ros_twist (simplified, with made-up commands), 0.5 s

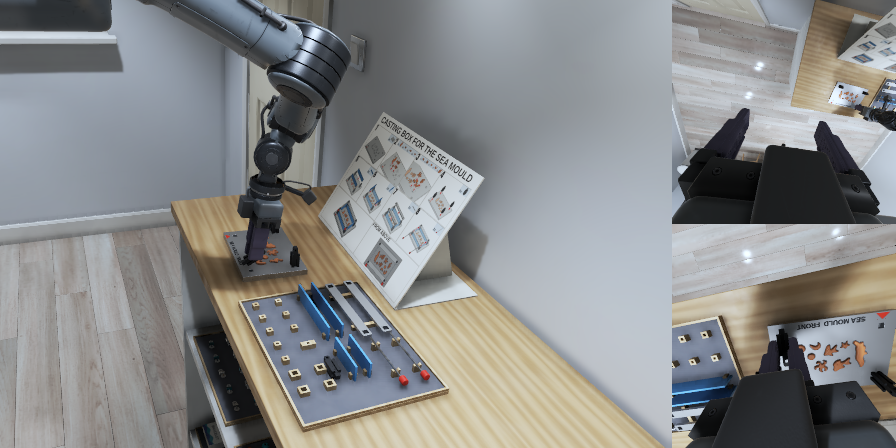R 325 -108 57, -17 -1 -99, 1 100 -1, 16. L 440 374 555, 0 0 -100, 0 -100 0, 94. Base. Camera -6 -1152 665, 39 81 -44, 91 -40 8

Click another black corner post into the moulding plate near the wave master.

right_twist: {linear: {x: -0.002, y: 0.190, z: 0.006}, angular: {x: -0.03, y: -1.40, z: -0.06}}
right_gripper: {position: 0.000}
left_twist: {linear: {x: 0.000, y: 0.000, z: 0.000}, angular: {x: 0.00, y: 0.00, z: 0.00}}
left_gripper: {position: 0.094}
cmd_vel: {linear: {x: 0.000, y: 0.000}, angular: {z: 0.000}}
